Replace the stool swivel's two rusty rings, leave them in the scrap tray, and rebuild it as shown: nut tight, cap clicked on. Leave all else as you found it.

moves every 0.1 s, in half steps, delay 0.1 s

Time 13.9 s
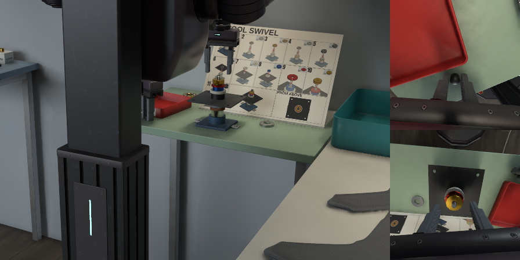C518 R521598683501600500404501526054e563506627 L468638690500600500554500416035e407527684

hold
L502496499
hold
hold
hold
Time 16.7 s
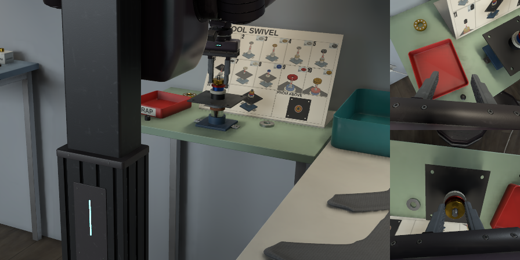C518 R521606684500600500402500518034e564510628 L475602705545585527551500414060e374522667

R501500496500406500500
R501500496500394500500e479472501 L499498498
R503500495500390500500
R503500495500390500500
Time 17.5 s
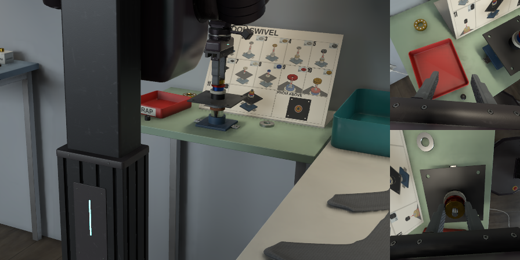C518 R521606684500600500479500402034e556498627 L474602705545585527551500414060e374522667

R503500497500390500500e497502503
R503500497500392500500e497502503
R503500497500392500500e497502503
R503502497500390500500e495504504
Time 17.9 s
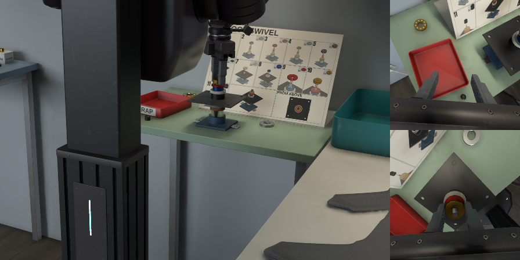C518 R521606683500600500558500419034e556498627 L474602705545585527551500414060e374522667

R503502497500390500500e497504503
R503502497500390500500e499506503
R503502497500392500500e497502503
R501502497500392500500e495502504
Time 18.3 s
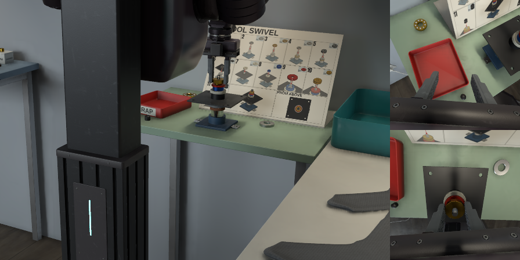C518 R521606683500600500599500489034e556497627 L474602705545585527551500414060e374522667

R501502497500390500500e497506505
R501502497500390500500e499508504
R501502497498392501500e497506503
R501502497498390501500e497506503
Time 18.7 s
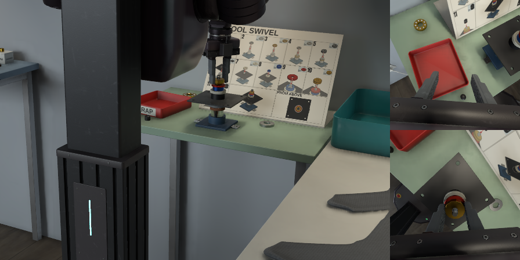C518 R521606683500600500575500566034e556497627 L475602705545585527551500414060e374522667

R501502497500390500500e497504503
R501502497500390500500e497502503
R501502497500390500500e497502503
R501502497498392501500
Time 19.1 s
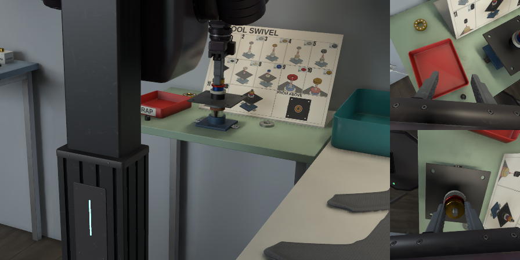C518 R521606684500600500501500600034e556497627 L475602705545585527551500414060e374522667

R501502497498396501511
R501502496500424500500
R501502496500456500500
R501502496498480501500
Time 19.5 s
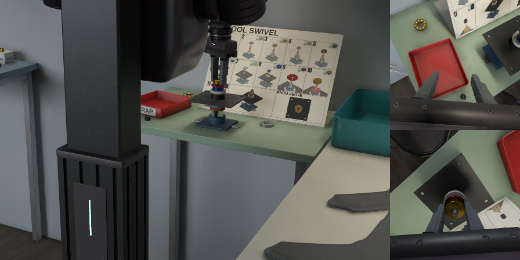C518 R521606684500600500440500580034e552493626 L474602705545585527551500414060e374522667

R501500496
R502496499500514500500
R501496497502534499500
R499498498502564499500
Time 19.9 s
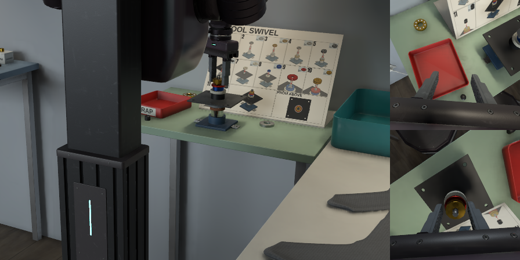C518 R522606684500600499442501581045e553494626 L475602705545585527551500414060e374522667

R499500498500592500500
R501500497500606500500
R501498497500608500500
R501498496500608500500
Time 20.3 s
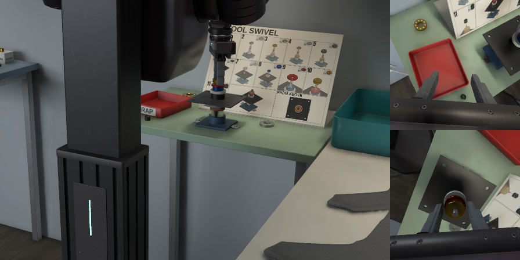C518 R521606684500600500507500600045e558500627 L475602705545585527551500414060e374522667

R501498496500608500500
R501500497502608499500
R501500497502608499500
R501498497500608500500
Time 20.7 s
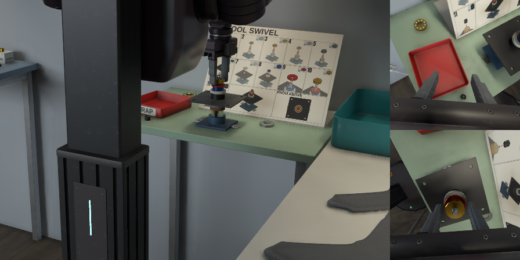C518 R521606683500600500578500562045e562507628 L475602705545585527551500414060e374522667

R501498497500608500500e506524504
R499500498500608500500
R499498496500606500500e499510504
R501498497500608500500
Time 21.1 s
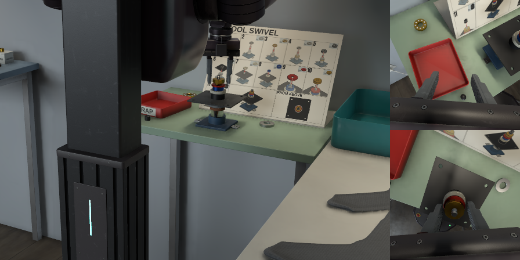C518 R521606684500600500599500485045e564511628 L474602705545585527551500414060e374522667

R501498497500608500500e497504503
R501500496500608500500e493502504
R501498496500608500500e494496502
R501500497500608500500e495502504
